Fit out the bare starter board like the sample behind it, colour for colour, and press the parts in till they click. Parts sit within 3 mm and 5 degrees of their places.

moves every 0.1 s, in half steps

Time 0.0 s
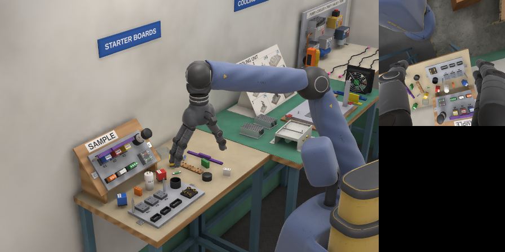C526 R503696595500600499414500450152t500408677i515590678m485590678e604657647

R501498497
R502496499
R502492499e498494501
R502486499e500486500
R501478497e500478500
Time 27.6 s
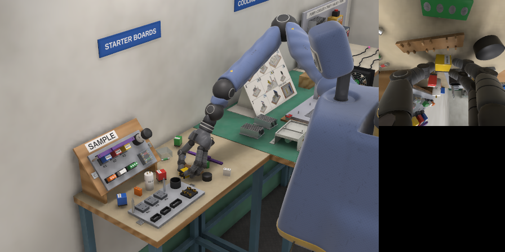C526 R491761673455581463562499421034t500474677i515533677m485528678e601641772

Rt500503499i500499500m500498499
Rt500507497i500496499m500494498
Rt500512496i500493499m500490498
Rt500511496i500491499m500490497
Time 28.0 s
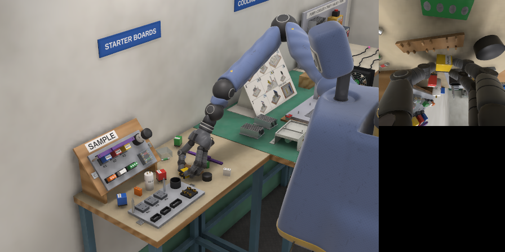C526 R491761673454581463562499421031t500476676i515532677m485528678e601641772

Rm500489497
Rt500509497m500488497
Ri500493499
hold
R500502500
R500486500
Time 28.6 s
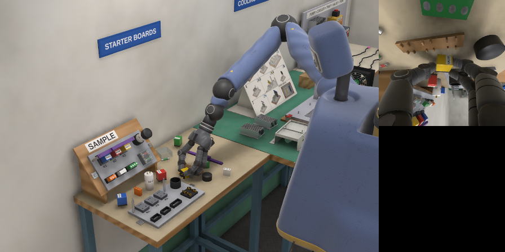C526 R491761673454581463562499421030t500477676i515531677m485528678e601641772

R500468500504500500500
R501440497509498496500t500507498i500496499m500490497e506446484
R502424495516496491500t500506499i500497500m500491498e492416465
R503424497526496480500t500506498e463384438
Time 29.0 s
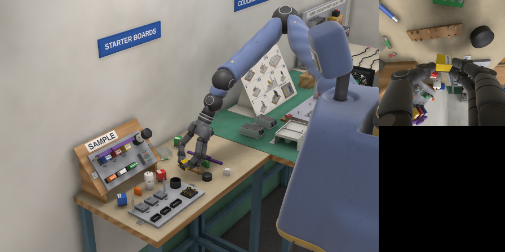C526 R491749674458585469563502422031t500476676i515530677m485527678e601631768

R507438501538494471500t500508497i500496499m500490497e432376411
R509454507544492466500t500510497i500495499e415390401
R515470509545492463500i500494499m500489497e407404392
R519480514545492462500t500511497m500488497e402410381
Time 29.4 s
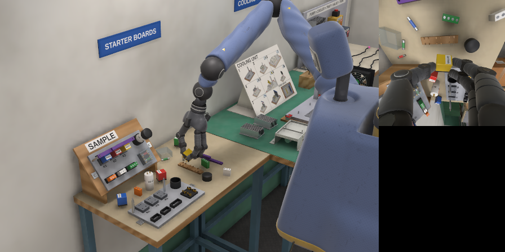C526 R494741676480598494569509428030t500476676i515530677m485527678e586608749

R524488516544492460500e400420371
R527494519544492460500e398436367
R528498521543490458500e396452362
R535502526545490457500
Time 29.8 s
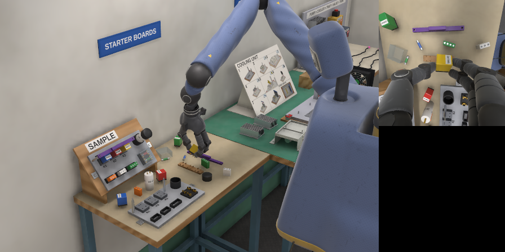C526 R500741682507597522576509436030t500476676i515530678m485527678e567594723

R544508531544492455500
R550512535543492453500
R560518544544492451500e393520361
R571524550544492451500e394536362
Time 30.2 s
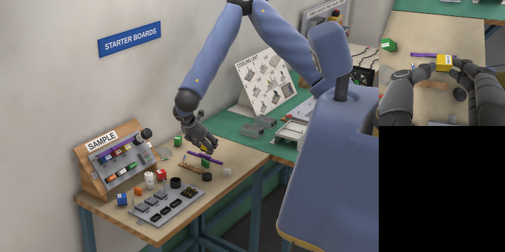C526 R512744691534580550582502443030t500476676i515530678m485527678e547593696

R576530552539494458500e410542380
R576536551529496466500e425552415
R568546543520498476500
R554552531511498485500
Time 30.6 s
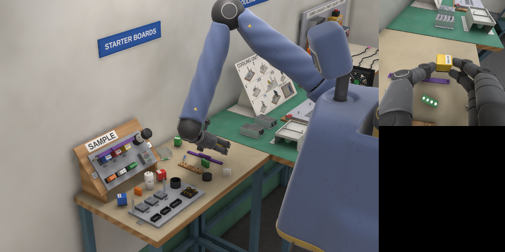C526 R526752701547561564583494445030t500476676i515530678m485527678e532602679

R532548519506498493500
R514536507
R504518498
R500506496t500506498i500496499m500491497
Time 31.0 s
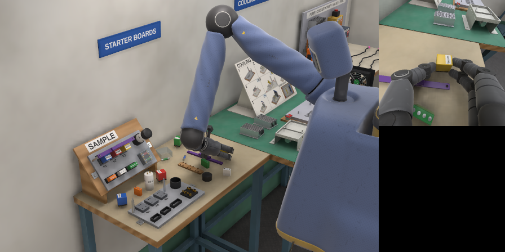C526 R529758703548559566583494445030t500476676i515530678m485527678e528610680

hold
R501498497
hold
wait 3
R501502497499502498500
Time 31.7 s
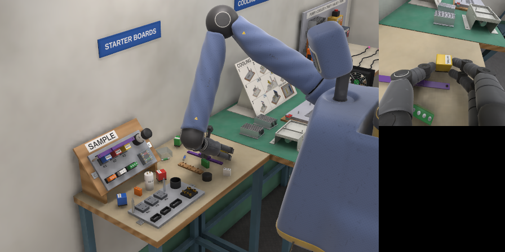C526 R529758703547559566583494445030t500476676i515530678m485527678e527610680

R501506497
R502508499
R502506499502502499500
R501504497
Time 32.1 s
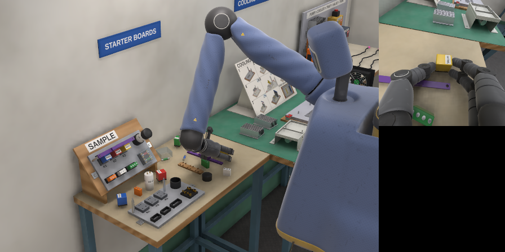C526 R529760704549558565583493444030t500476676i515530678m485527678e526612681

hold
hold
hold
R501498497t500503499i500498500m500496499
Rt500501500i500500501m500500501
